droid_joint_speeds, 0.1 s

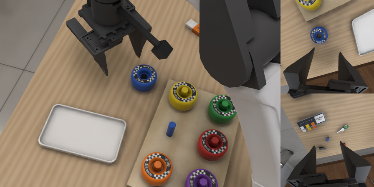R joints -1 24 75 80 86 0, 400 -292 120, 2 6 -100, 2 100 6, 75. L joints 33 37 68 74 89 -5, 389 91 63, 0 -1 -100, 61 79 -1, 75. Camera 274 470 593, 10 -51 -85, -96 -27 6

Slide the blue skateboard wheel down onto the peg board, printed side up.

[0.00, 0.00, 0.00, 0.00, 0.00, 0.00, 0.00, 0.01, -0.01, 0.03, -0.03, 0.00, 0.00, 0.00]
